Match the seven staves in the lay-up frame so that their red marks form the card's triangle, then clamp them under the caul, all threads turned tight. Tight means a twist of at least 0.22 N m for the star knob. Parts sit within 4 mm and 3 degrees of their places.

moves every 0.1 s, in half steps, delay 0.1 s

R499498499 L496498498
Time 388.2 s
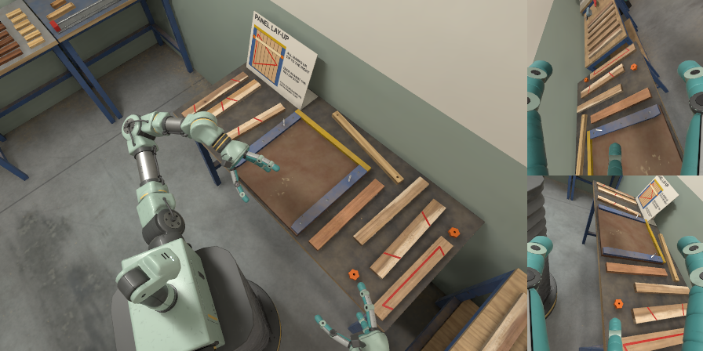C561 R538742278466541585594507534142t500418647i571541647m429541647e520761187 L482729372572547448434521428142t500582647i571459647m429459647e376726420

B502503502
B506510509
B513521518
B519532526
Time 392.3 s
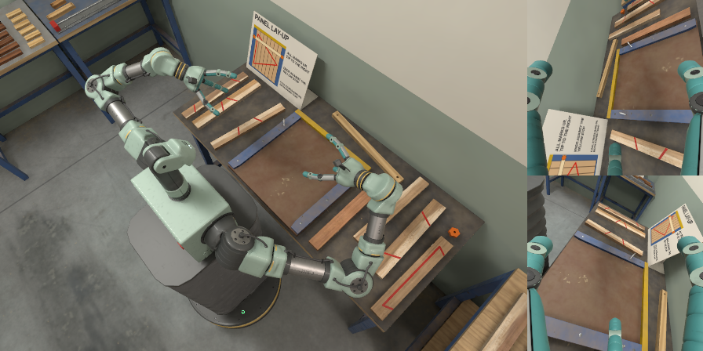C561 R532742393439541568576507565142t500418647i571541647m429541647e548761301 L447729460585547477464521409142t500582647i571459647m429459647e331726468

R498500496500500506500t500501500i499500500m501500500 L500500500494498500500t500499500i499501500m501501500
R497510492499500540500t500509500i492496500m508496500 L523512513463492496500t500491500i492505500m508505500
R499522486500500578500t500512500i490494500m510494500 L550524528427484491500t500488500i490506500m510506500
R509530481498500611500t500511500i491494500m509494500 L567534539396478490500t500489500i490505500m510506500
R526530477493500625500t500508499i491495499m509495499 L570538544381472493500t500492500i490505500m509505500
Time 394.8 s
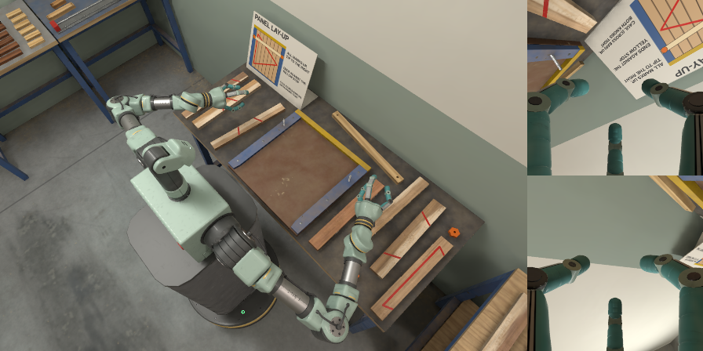C561 R583782388541508591411482542064t500460646i535520647m465520647e528776270 L453780502581540544454496589067t500542647i536479647m464479647e335755469

R594586488455558580500e565444566 L422572543406416510500
R594584485455560578500 L423564533411418509500
R591580482454564572500 L442544520435438506500
R582570480457564566500 L465522509
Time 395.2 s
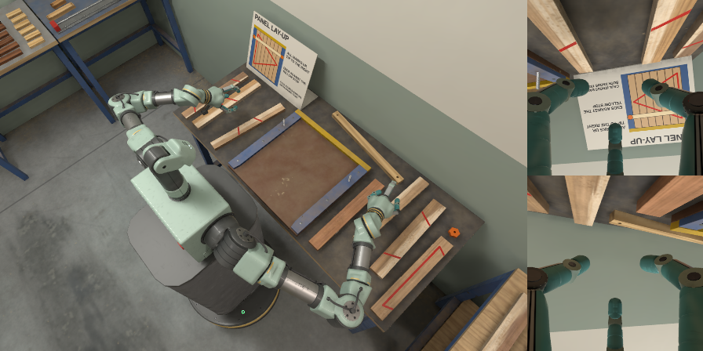C561 R599797386554548569442462572064t500460646i535520647m465520647e538765278 L441792509557567547421530553068t500542647i536479647m464479647e337754471

R557548484467548546500
R531524490479528527500 L493500499496496502500
R509508492491512510500
hold
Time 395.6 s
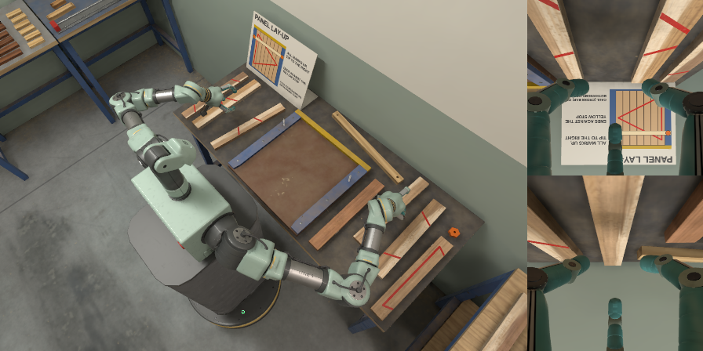C561 R608806383553571545471465589064t500460646i535520647m465520647e544764292 L438795510551573545415534541068t500542647i536479647m464479647e338754472

L497496497500500500500
hold
hold
hold
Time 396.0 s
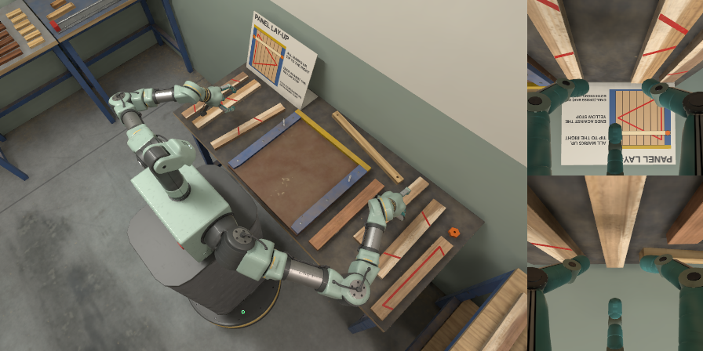C561 R608806383553572544472465590064t500460646i535520647m465520647e545764293 L438794510551573545415534541068t500542647i536479647m464479647e338754472

R499496499
R499494499 L497496497
hold
hold
hold
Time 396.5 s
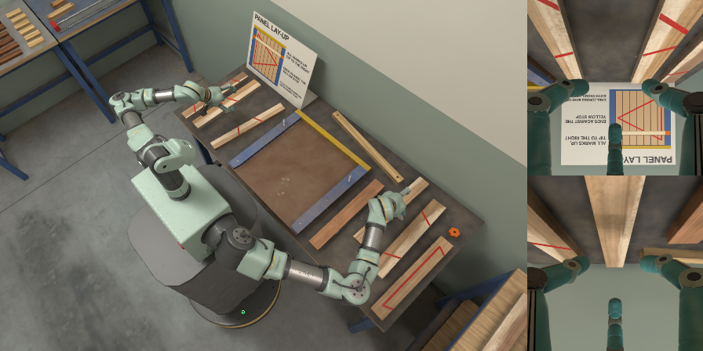C561 R608806383554572544472465590064t500460646i535520647m465520647e545764294 L438794510551573545415534541068t500542647i536479647m464479647e338753472

hold
R497520497
R497542497
R496560499
R497562500
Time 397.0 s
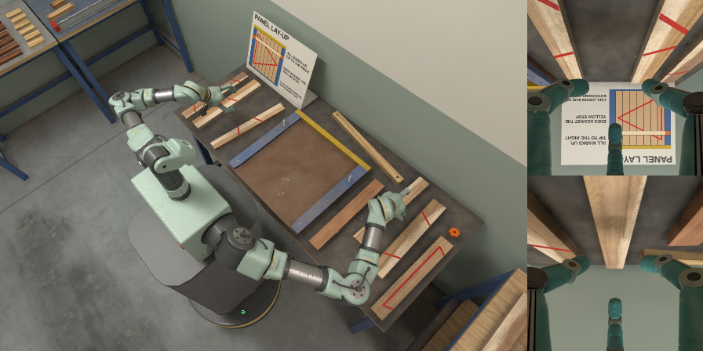C561 R608808383553572544472465590064t500460646i535520647m465520647e544765294 L438794510551573545415534541068t500542647i536479647m464479647e338753472

R497556500
R499546499
R497538497
R497532497
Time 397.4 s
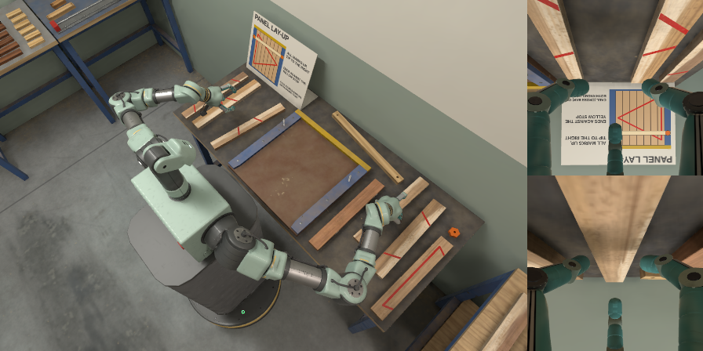C561 R608817383553572544472465590064t500460646i535520647m465520647e543769295 L438794510551573545415534541068t500542647i536479647m464479647e338753472

R497522497
R499512499
hold
hold
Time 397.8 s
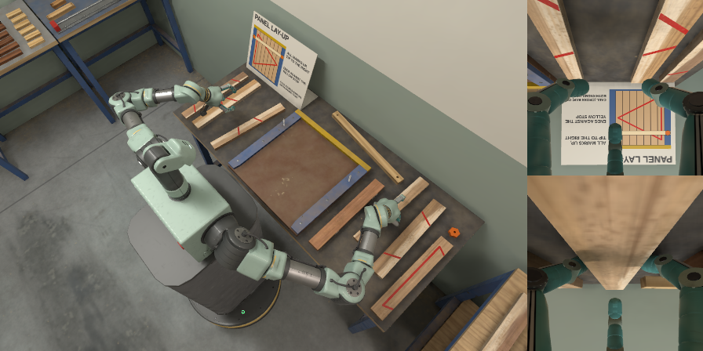C561 R608822383554572544472465590064t500460646i535520647m465520647e542771295 L438794510551573545415534541068t500542647i536479647m464479647e338753472

hold
Rt500507501i493496500m507496500
Rt500511501i490494500m510494500
R499500499t500511500i490494500m510494500
R499500499t500502499i497498499m503498499
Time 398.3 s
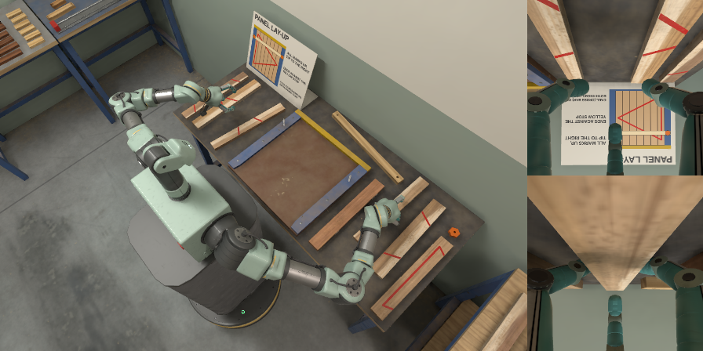C561 R608822383554572544472466590050t500466648i530518647m473515647e542771295 L438794510551573545415534541068t500542647i536479647m464479647e338753472

Rt500509496i487491494m509495495
Rt500516493i479485489m517490491
R499494499t500518493i477484489m518490491
R499484499t500521493i477482489m515492494
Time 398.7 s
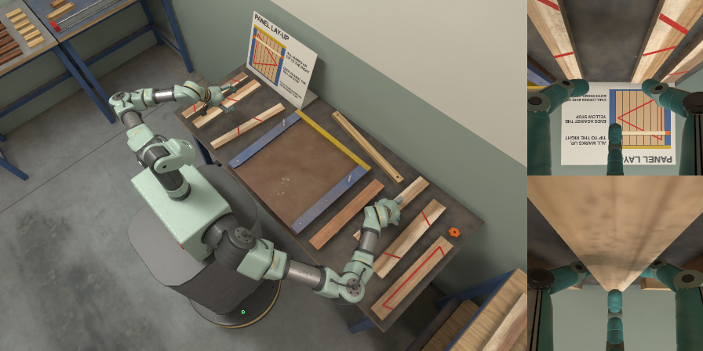C561 R608823383554572544472465590039t500467646i526519646m484509641e542772295 L438794510551573545415534541068t500542647i536479647m464479647e338753472

R499464499i480479489m507496497
R499440499i483477490m502498500
R497416497i486475490m500500501
R493396493
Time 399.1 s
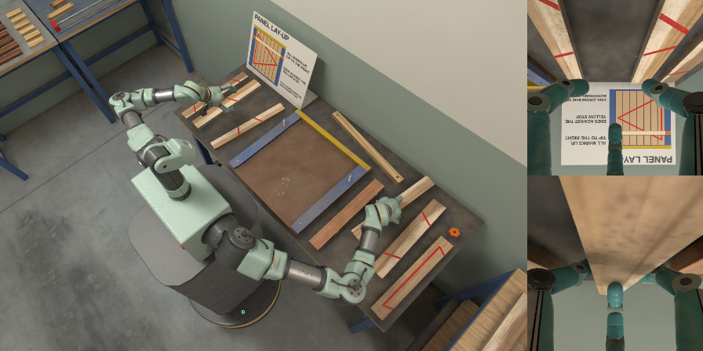C561 R608816383553572544472465590031t500468646i522522645m494504637e543769294 L438794510551573545415534541068t500542647i536479647m464479647e338753472

R484390485i486474490
R470392473
R455400460i486474490
R442408448
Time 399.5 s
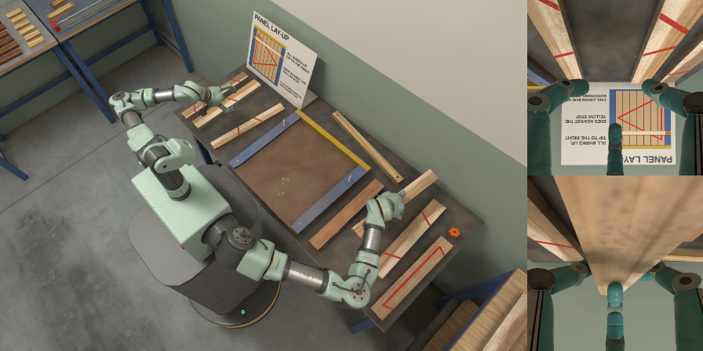C561 R605802381554572544473465590031t500468646i523521645m494504638e544763291 L438794510551573545415534541068t500542647i536479647m464479647e338753472

R445426451
R461454465i485473489
hold
hold
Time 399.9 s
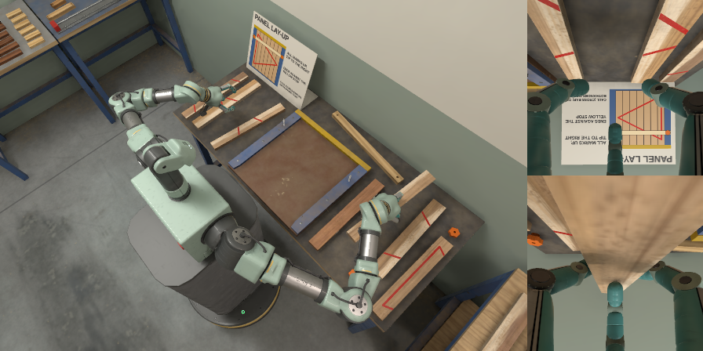C561 R598791374554572544472465590032t500467647i524519646m494504638e543756281 L438794510551573545415534541068t500542647i536479647m464479647e338753472

hold
Ri485474489
R497494497
R486476506504500504500 L507484493506510503500t500499500i499500500m501500500
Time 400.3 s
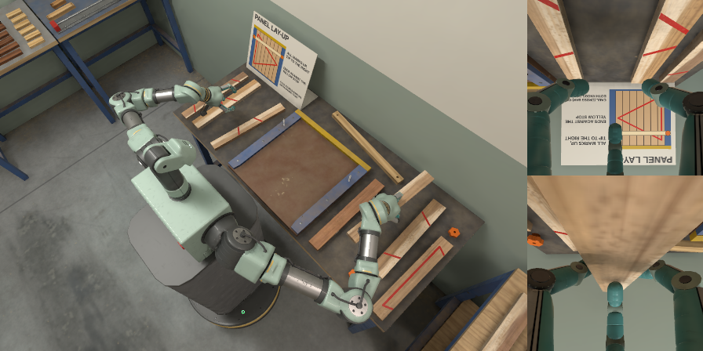C561 R598791374554572544472465590032t500467647i525519646m494504638e543755281 L438794510551573545415534541068t500542647i536479647m464479647e338753472

R470446524512498511500 L525464484513530509500
R454414542519494517500 L541444478522548514500
R445396553524492521500t499521492i485473489 L552432474528560517500t500499500
R439390556525492523500 L557428473531566517500
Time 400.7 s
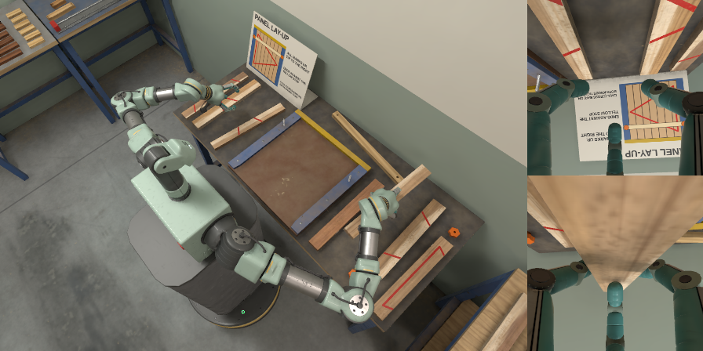C561 R592781379547572551474456586032t500467647i526518646m494504638e544753283 L443788507555573541423524559066t500541647i535479647m465479647e341754474

R438388555525492523500 L558424471531566517500
R437390556527492524500 L559424470531568517500
R435394560528492525500 L561422471531566520500
R431406565529492528500 L561424471531568520500
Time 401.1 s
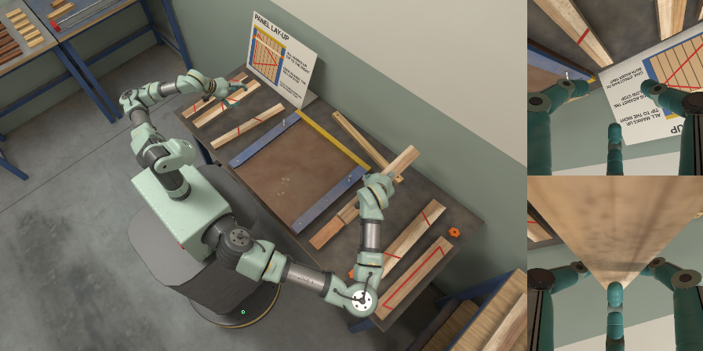C561 R583765388536569563477441578033t500467647i528517647m494504638e547748287 L453777503561572532448506585066t500541647i535479647m465479647e350756478

R425422569531494531500 L561424471531568520500
R418436577533494532500 L561424471529566515500
R411450582537496533500 L563426468526562510500
R407460586539496535500 L568428466521556500500e591506525
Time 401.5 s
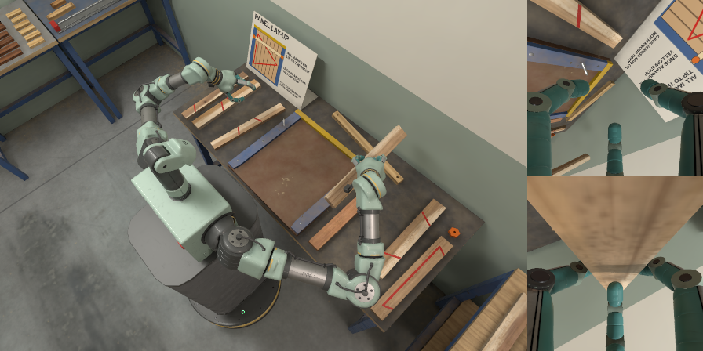C561 R572755399525563573484428567033t500467647i528517647m494504638e549747292 L462767499564574523478490597066t500541647i535479647m465479647e360756482

R406466587540496536500 L573434463512550489500
R404466589539496537500 L580438461501542474500
R404466589539496537500 L584444460492536464500
R404468589539496537500 L588448458485532454500
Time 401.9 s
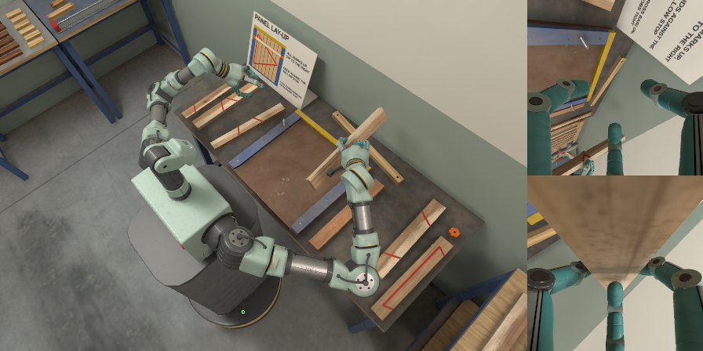C561 R556749415511548587501413548033t500467647i528517647m494504638e550753302 L476756492574567507505485599066t500541647i535479647m465479647e375758486

R404468589539496537500 L591450458480528450500
R403468590539496537500 L592450457479528449500
R403468590539496537500 L592450457477526447500e596576473
R400468591540496536500 L592450457477528447500e606578466
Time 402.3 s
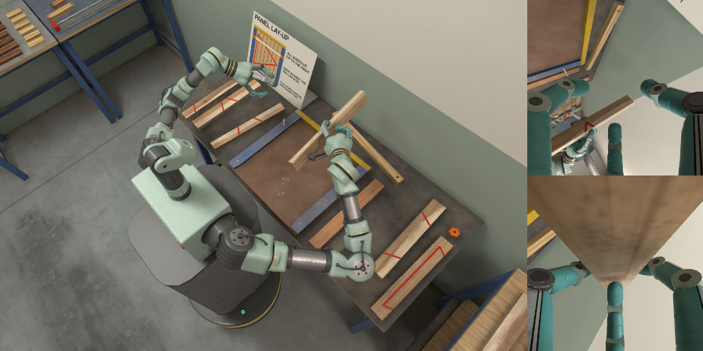C561 R543744428502533594516407532033t500467647i528517647m494504638e550759311 L489748486587548490516491598066t500541647i535479647m465479647e384765484

R400468591540496536500 L594452455476528449500
R400470591540496536500 L595452456477528450500
R402470592539496537500 L595452456479526449500
R416474576533498532500 L580460461482522457500
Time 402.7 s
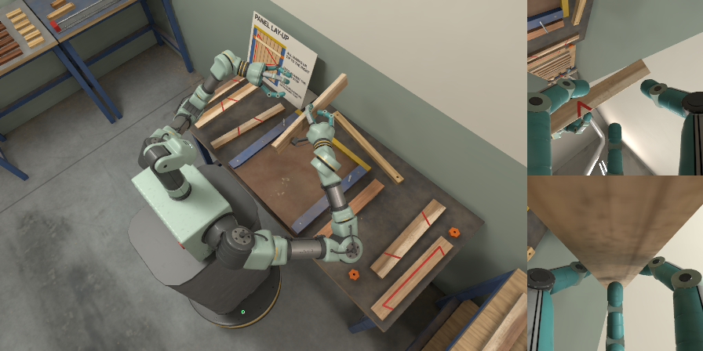C561 R527739443496512599534407513033t500467647i528517647m494504638e545772327 L504741479593521471530498595066t500541647i535479647m465479647e400776479

R443482549 L551472473488514471500
R471488520512500511500
hold
L500496494
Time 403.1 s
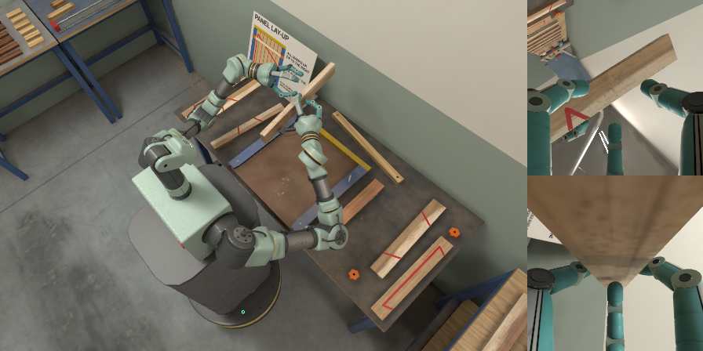C561 R519737452494500600545411502033t500467647i528517647m494504638e536782341 L512736475593504463537498593066t500541647i535479647m465479647e412782473

hold
hold
hold
hold
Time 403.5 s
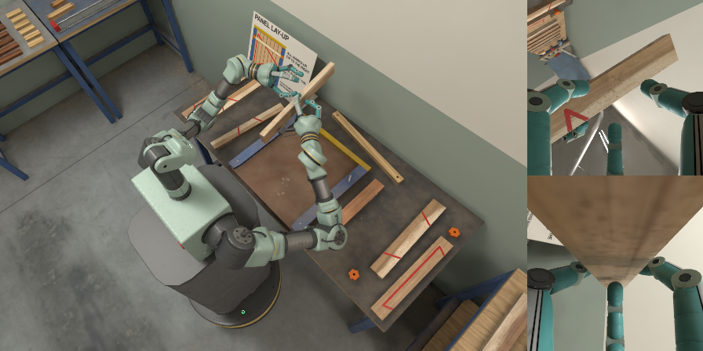C561 R519737452494499600545411502033t500467647i528517647m494504638e536783341 L513736475593503463537498593066t500541647i535479647m465479647e413782473

L498496496
L500496494
hold
R500496497
hold
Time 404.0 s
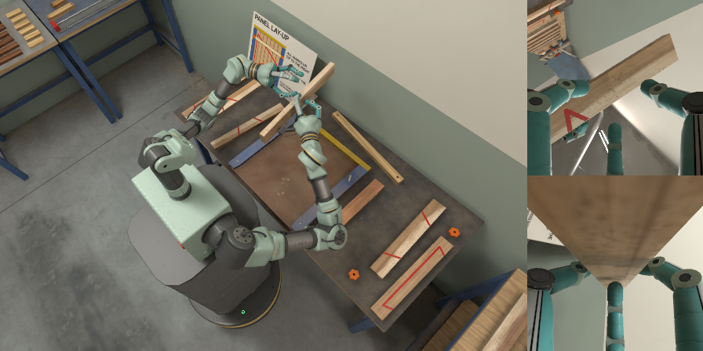C561 R519737452494499600545411502033t500467647i528517647m494504638e536783341 L513736475593504463537498593066t500541647i535479647m465479647e413782473

hold
B500496500
B499484499
B497469498
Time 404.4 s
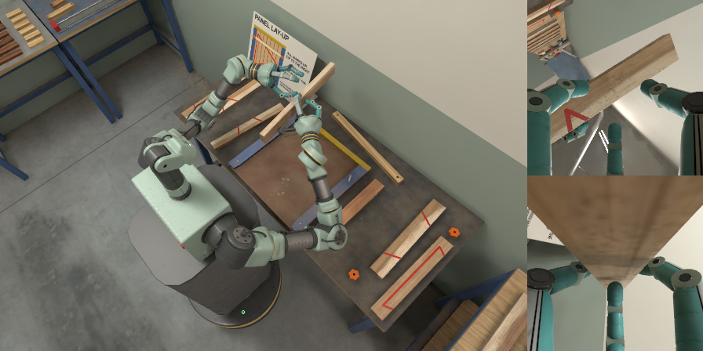C561 R519737452494499600545411502033t500467647i528517647m494504638e536783341 L513736475593503463537499593066t500541647i535479647m465479647e413782473

B497459498
B497459498
B498470498
hold
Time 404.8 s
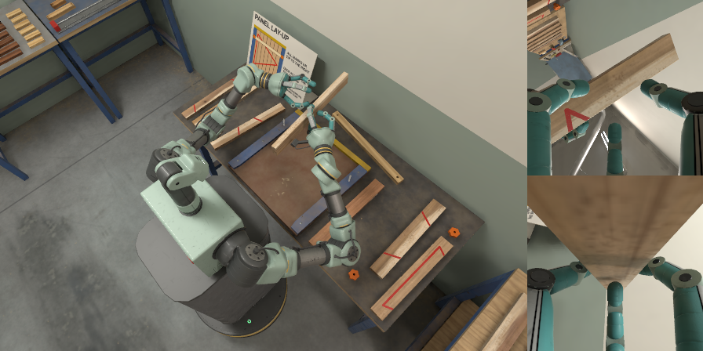C561 R532737434495498600546411501033t500467647i528517647m494504638e546783326 L526735457592504462538498592066t500541647i535479647m465479647e425782459

hold
hold
L489500509498500499500
hold
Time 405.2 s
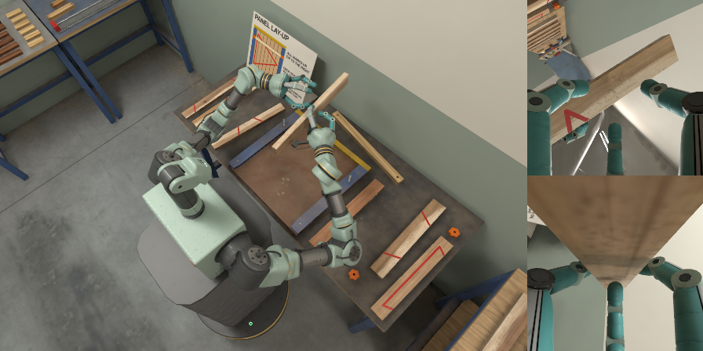C561 R528737439494500600545411502033t500467647i528517647m494504638e546783327 L523737462593503462538499593066t500541647i535479647m465479647e424782459

hold
hold
R497496497 L498496496
hold
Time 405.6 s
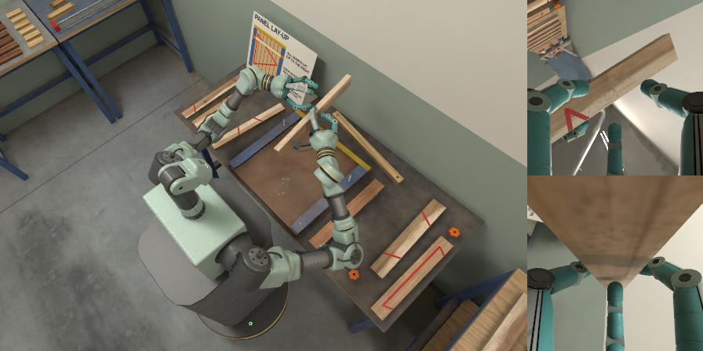C561 R531737436495499600545411501033t500467647i528517647m494504638e547783326 L525736459592503462538498593066t500541647i535479647m465479647e425782459

hold
hold
hold
hold
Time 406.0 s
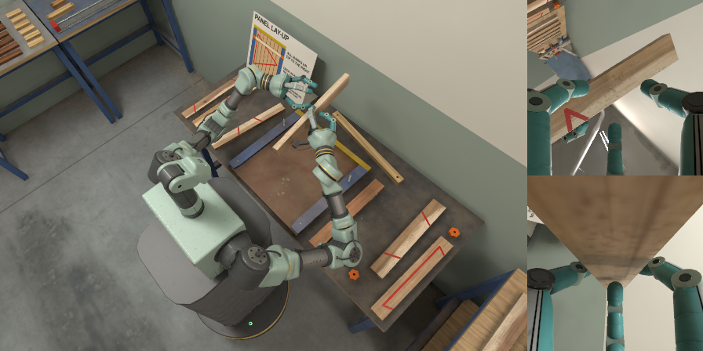C561 R530737437495499600545411502033t500467647i528517647m494504638e546783326 L524736460593503462538499593066t500541647i535479647m465479647e424782459

L516498476501496493500
L530500460501494487500
Rt499521492i482475487 L538502451499492486500
L537498455
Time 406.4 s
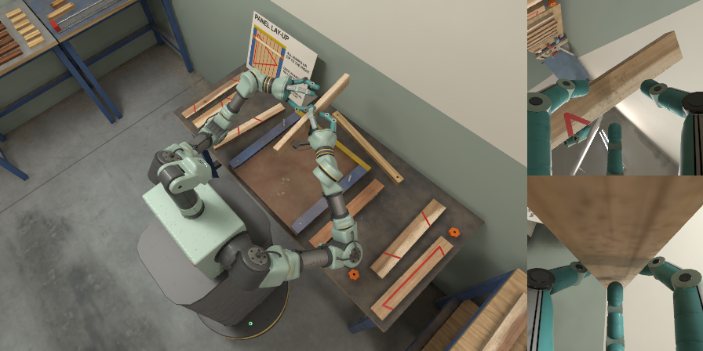C561 R530737437495499600545411502033t500467647i528517647m494504638e546783326 L527736457593500464536497593066t500541647i535479647m465479647e426784457

L533498462
L528496468
L520496477
hold
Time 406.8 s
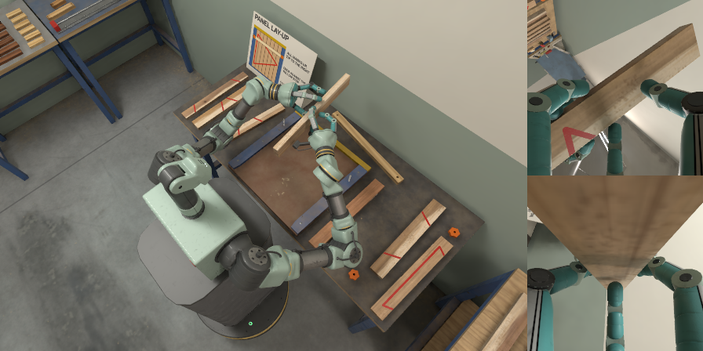C561 R530737437495499600545411502033t500467647i528517647m494504638e546783326 L532736451594497466534496594066t500541647i535479647m465479647e431788453

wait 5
L497496497
hold
hold
Lt500491500i493505500m507505500
Lt500487500i490506500m510506500
